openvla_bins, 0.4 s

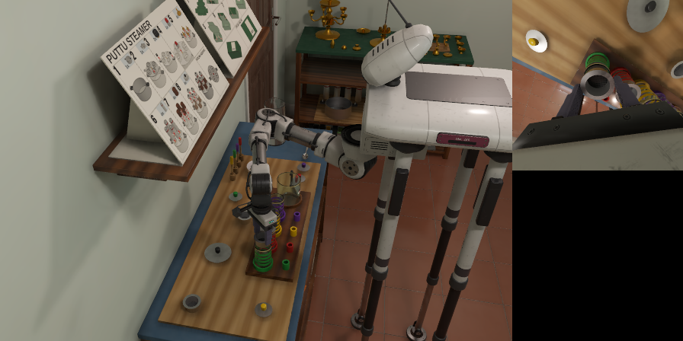R 22 220 1631, 3 80 60, -53 -50 69, 58. Base. Camera 2113, -2 -80 -60

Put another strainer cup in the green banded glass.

128 147 142 128 127 130 121 128 128 128
